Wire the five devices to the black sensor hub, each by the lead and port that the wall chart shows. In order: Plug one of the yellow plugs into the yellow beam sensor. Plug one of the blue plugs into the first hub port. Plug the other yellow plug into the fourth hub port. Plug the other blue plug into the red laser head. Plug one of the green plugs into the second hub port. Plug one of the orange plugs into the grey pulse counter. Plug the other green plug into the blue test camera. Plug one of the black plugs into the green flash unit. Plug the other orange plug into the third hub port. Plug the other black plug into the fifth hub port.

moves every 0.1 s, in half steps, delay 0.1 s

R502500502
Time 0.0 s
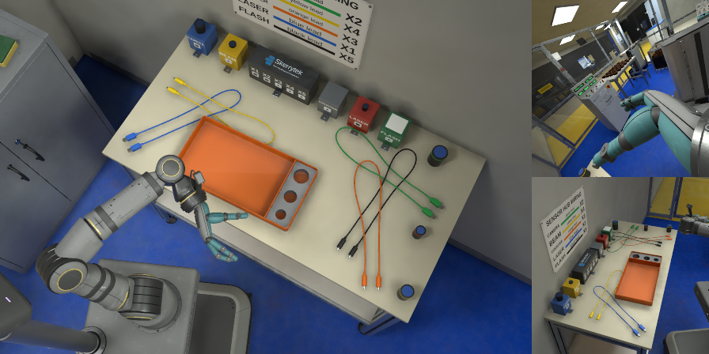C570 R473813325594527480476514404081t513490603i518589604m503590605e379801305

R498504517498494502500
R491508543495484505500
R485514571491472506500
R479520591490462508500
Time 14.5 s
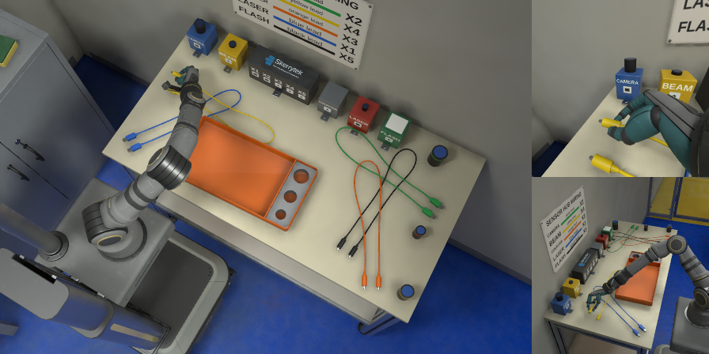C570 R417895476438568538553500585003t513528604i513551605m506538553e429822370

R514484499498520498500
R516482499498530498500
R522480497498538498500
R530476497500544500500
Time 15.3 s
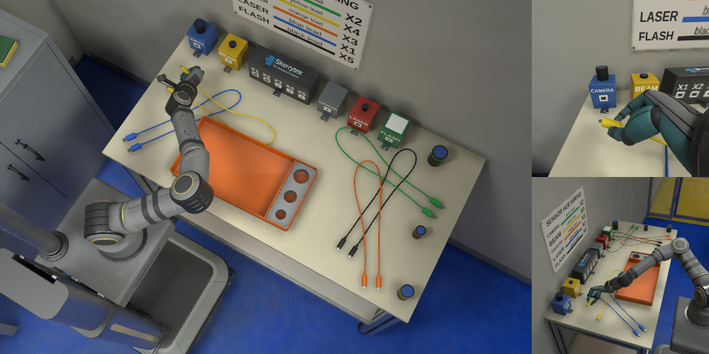C570 R424890476458570558581500558004t513528604i513551605m506538553e441837359

R526494498500546498500t502511497i502490497e500512518
R526498498500546498500t501510497i501491497
R526498498500546498500t501512496i502488495
R526498498500546500500t501514495i502486494
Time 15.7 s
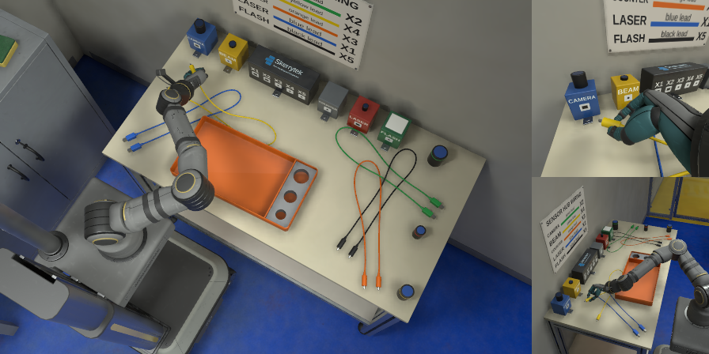C570 R430890476475570567594500534003t514528604i513551605m506538552e442840361

R526498498500546500500t502516494i503484494
R527500500500546498500t501514495i502487495
R527500500500546498500t501512496i502489496
R527500500498546498500t501509497i501491497e484508547
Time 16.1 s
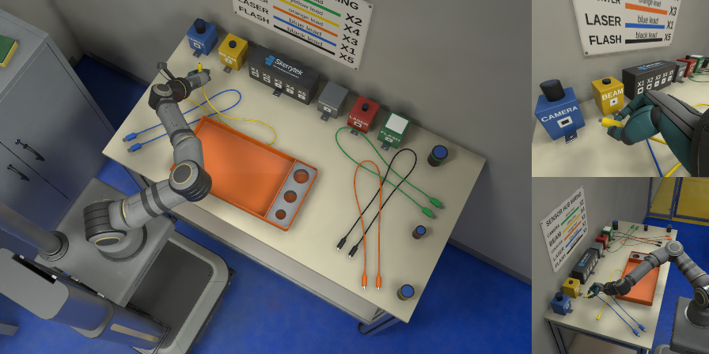C570 R435889476495570572600500508003t514529604i513550605m506538552e440839367

R527500500498546500500
R527500500498544500500
R527502500500544500500t501510497
R527502502500546500500t501509498i501492498
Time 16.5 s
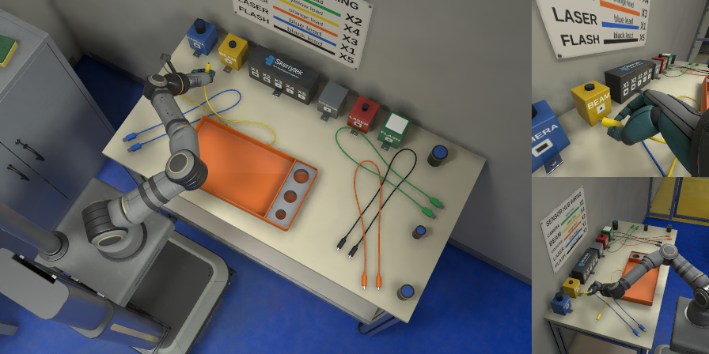C570 R440890477513570570598500481003t514528604i513551605m506538552e437841375

R527504502500546500500
R528506504498544500500
R526510507498540500500
R527520512500528498500
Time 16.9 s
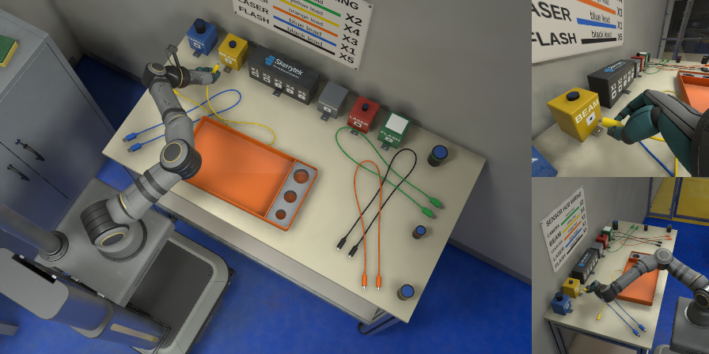C570 R446891477533571563589500453003t514529604i513551605m506538552e431843386

R525532519
R521532520
R516524519
R509512512500500500500
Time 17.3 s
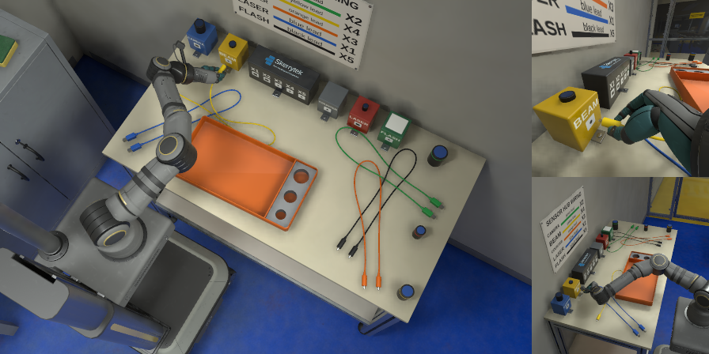C570 R449895480537570560585500448003t514529604i513551605m506538552e428847390

hold
hold
R502500500
hold
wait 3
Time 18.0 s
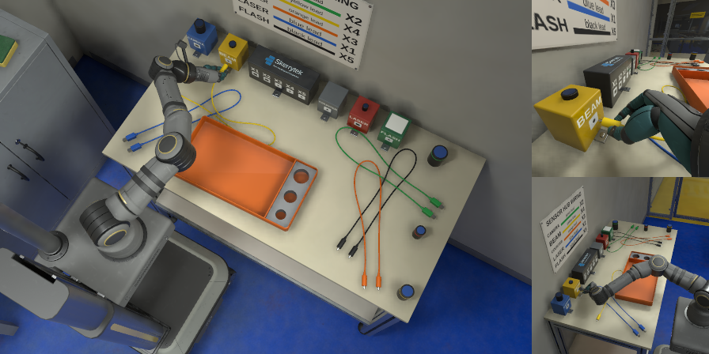C570 R450897481537570560585499448003t514529604i513551605m506538552e427848391

hold
hold
hold
R498498498
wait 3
R501502504502498500500
R502504508505496497500
R502504508
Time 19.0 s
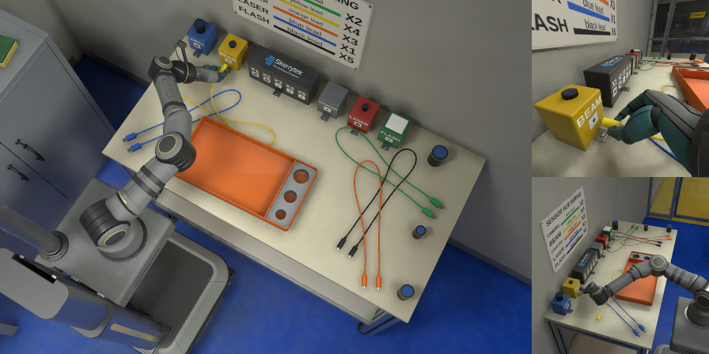C570 R450896481537570561585499448003t514529604i513551605m506538552e427848391

R501502504504496499500e504508499
hold
hold
R500498500500500500500
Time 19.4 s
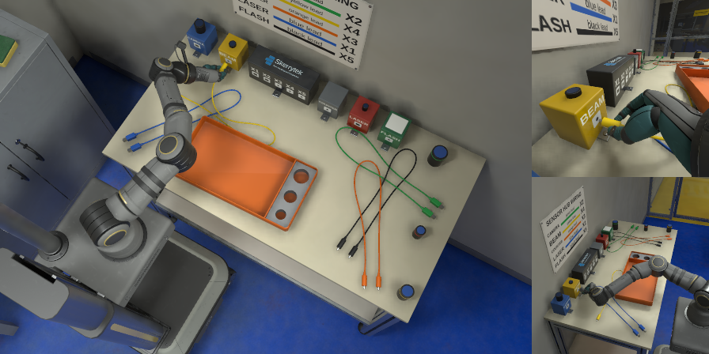C570 R450897483537568563587500450003t514529604i513551605m506538552e428849391

hold
R502498502
R505498505
R506498509
